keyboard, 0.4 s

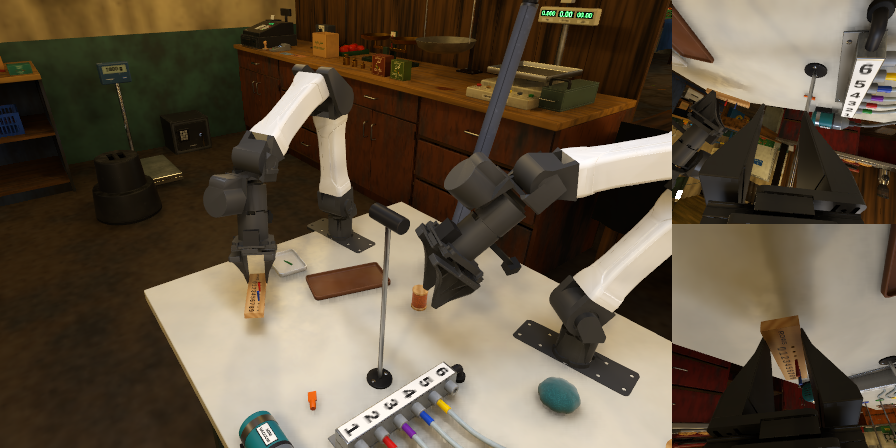R -163 534 748, 1 94 -34, 100 2 9, 34. L 161 460 597, -67 74 -1, 15 12 -98, 40. Camera 1394, 0 48 88, 100 1 0

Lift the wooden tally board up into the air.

R> d9 r22 w11 q12 l2 x10 L> a49 r6 w41 k3 e8 j7
